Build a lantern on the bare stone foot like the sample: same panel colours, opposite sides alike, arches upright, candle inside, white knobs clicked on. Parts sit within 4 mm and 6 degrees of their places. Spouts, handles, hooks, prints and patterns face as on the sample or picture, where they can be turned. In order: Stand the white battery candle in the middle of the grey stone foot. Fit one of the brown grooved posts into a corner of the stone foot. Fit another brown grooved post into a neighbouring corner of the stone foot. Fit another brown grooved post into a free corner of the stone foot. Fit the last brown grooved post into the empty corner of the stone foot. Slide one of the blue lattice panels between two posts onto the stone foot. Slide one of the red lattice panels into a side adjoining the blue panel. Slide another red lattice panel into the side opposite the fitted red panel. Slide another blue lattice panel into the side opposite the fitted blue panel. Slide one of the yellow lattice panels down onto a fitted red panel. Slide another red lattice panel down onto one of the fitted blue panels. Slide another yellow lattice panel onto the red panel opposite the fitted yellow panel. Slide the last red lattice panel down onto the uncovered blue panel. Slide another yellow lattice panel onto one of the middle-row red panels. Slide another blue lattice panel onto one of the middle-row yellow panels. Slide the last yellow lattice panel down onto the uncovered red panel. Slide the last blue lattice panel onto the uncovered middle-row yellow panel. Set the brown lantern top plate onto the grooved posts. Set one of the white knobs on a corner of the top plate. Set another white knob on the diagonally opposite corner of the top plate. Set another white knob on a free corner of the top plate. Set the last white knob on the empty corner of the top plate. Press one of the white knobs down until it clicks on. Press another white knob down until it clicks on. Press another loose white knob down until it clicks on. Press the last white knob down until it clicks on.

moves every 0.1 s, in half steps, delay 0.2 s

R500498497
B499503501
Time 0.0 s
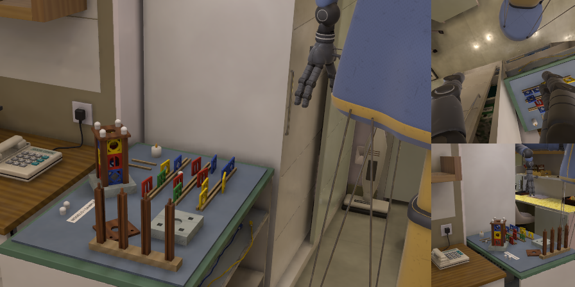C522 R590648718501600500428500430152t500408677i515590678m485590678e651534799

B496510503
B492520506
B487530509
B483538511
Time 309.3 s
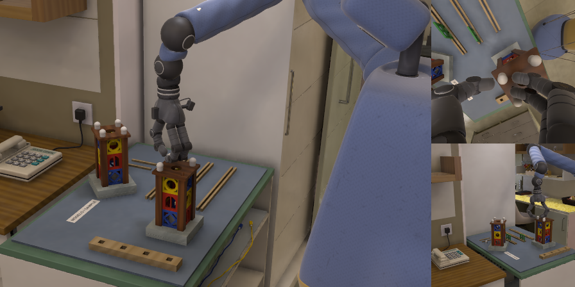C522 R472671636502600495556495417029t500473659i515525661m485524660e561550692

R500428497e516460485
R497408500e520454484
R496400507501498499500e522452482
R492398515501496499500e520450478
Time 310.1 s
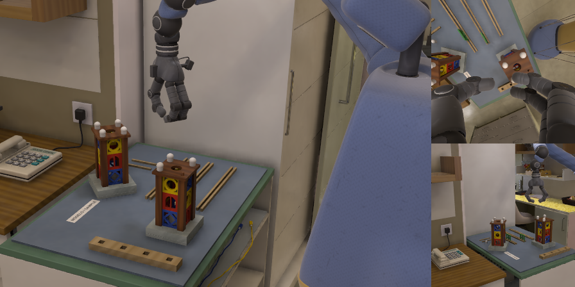C522 R470640640501600495558495419029t500473659i515525661m485524660e569532685

R456444582503486500500e487478471
R450468596503484500500e474492478
R449488600504482502500e464502482
R447508599504482502500e455514484
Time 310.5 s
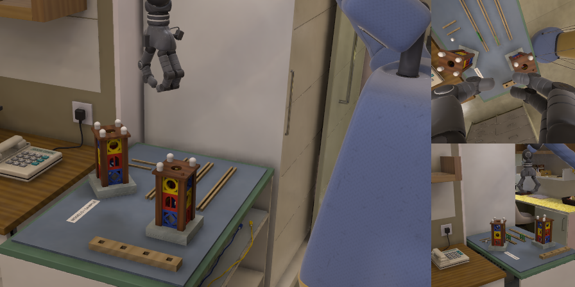C522 R463625654502600495565495424029t500473659i515525661m485524660e570521676

R447520599504482502500e448524488
R447534599504482502500e444534493
R449546597506482503500e441550501
R452558592506482503500e440562507
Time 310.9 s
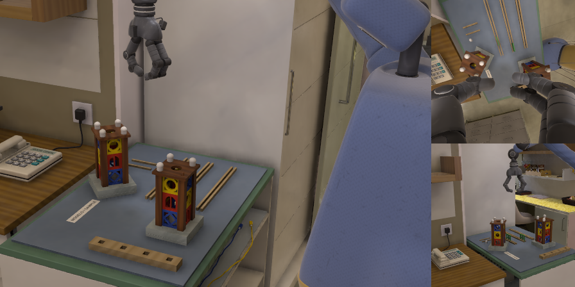C522 R451625676502600496575496434029t500473659i515525661m485525660e561522672

R458568584504484502500
R461578572504486502500
R465584565504488502500
R470592556503490503500
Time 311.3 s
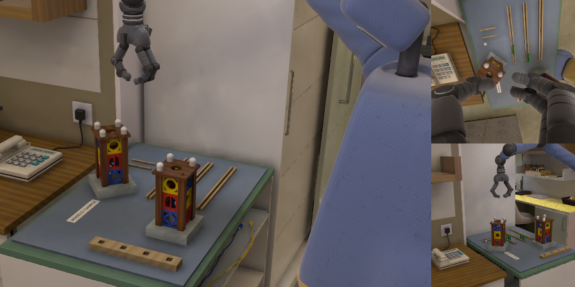C522 R442635695501600497582497443029t500473659i515525661m485524660e548533672

R474596549503492503500e460594527
R479602542504492502500e465602530
R482604533504494502500
R485604525503496503500e470592520
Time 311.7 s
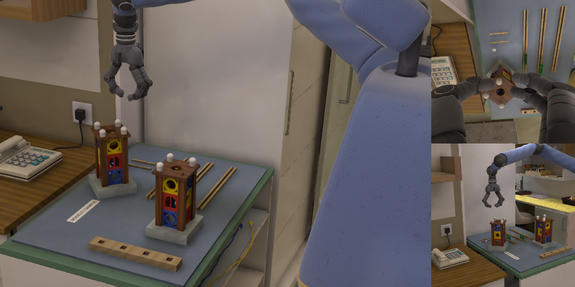C522 R434653709501600498587498450029t500473659i515525661m485524660e539548675

R488602519501496501500e474596519
R492604515501496501500
R494602511e476590512
R496602507501498501500e481596512
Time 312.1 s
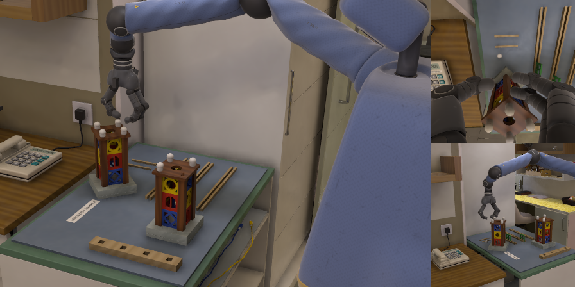C522 R430678717501600499589499455029t500473659i515525661m485524660e533566679

R497598506
R497588503
R500574500
R501552499e490558501
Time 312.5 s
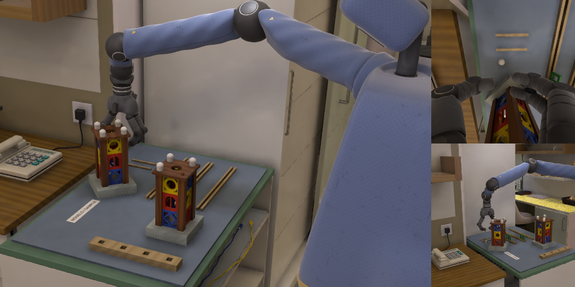C522 R429698719500600499590499456029t500473659i515525661m485524660e530583682

R501532499e493548501
R500512497e492532497
R502504496e490518493
Re490512493
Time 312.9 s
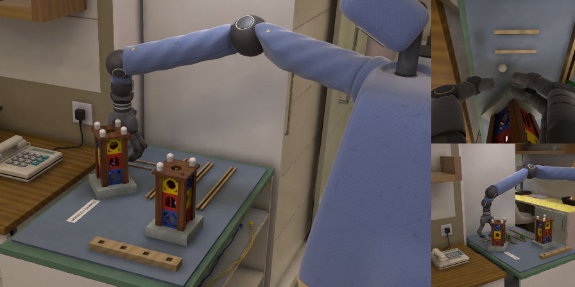C522 R429713720500600499590500456029t500473659i515525661m485524660e529593683

R502496496
hold
hold
hold
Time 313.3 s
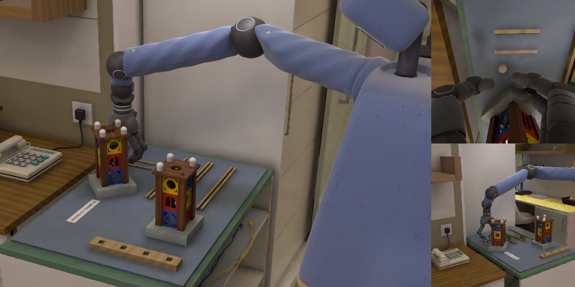C522 R429714720500600500590500456029t500473659i515525661m485524660e529593683

hold
hold
hold
R503496497
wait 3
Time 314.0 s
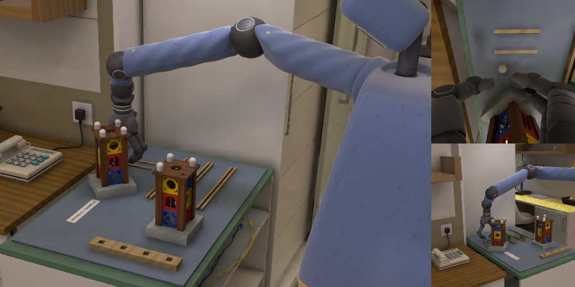C522 R429714720500600499590500456029t500473659i515525661m485524660e529594683

R503504503
R505516509
R505526509
R503530506
R501526501
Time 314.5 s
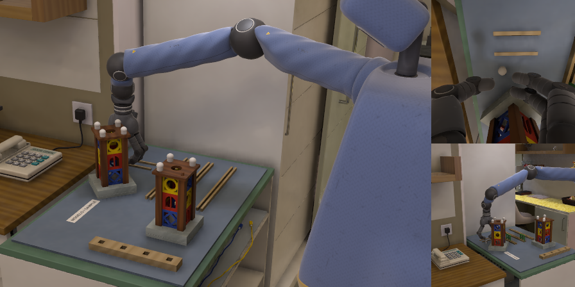C522 R429716721500600499590500456029t500473659i515525661m485524660e529595683

R503520497
R502508496
hold
hold
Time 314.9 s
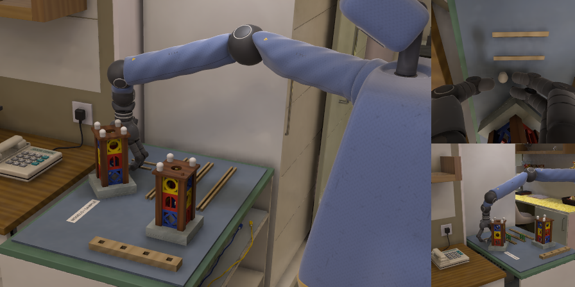C522 R429721722500600499590500456029t500473659i515525661m485524660e528599683

hold
Rt500508500i500494500m500495500
hold
Rm500495500
Rt500503500i500494500m500495500
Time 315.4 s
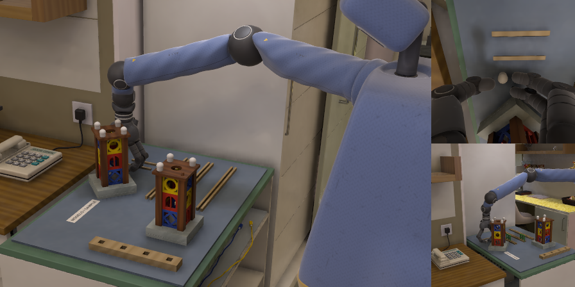C522 R429722722500600499590500456027t500475659i515524661m485524660e528600683

Rm500495500
Rt500502500
Rt500500499i500498499m500499499
Rt500504497i500495497m500496498
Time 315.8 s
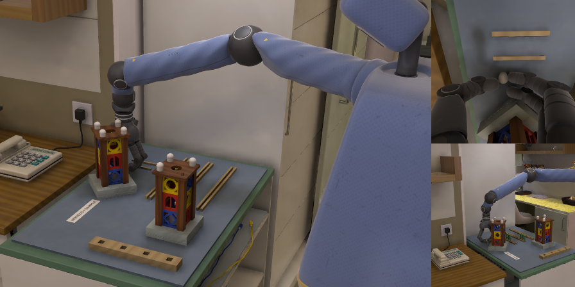C522 R429722722500600499590500456014t500481659i515518661m485518660e528600683

Rt500505497i500494497m500496498
Rt500504498i500496498m500497499
R503490497i500495498
R503478497
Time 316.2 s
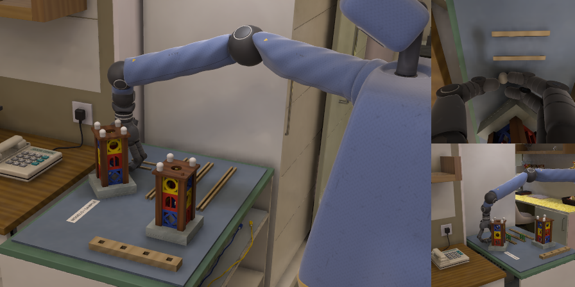C522 R429722722500600499590500456011t500482658i515516660m485514659e528600683

R503456497
R502432496t500503499
R502410493501498499500m500500501
R505398490t500502499i500496498
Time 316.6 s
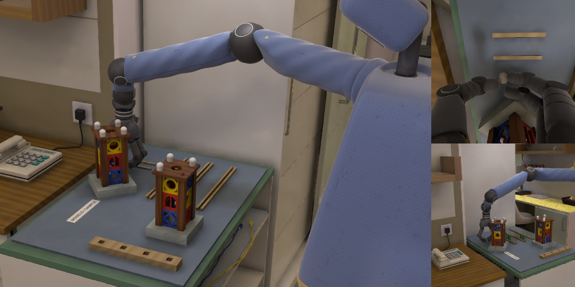C522 R430718722500600500590500456010t500482658i515516661m485512658e529597683

R508392485500498500500m500501501
R509392480
R512394475499498499500
R515392467499496499500
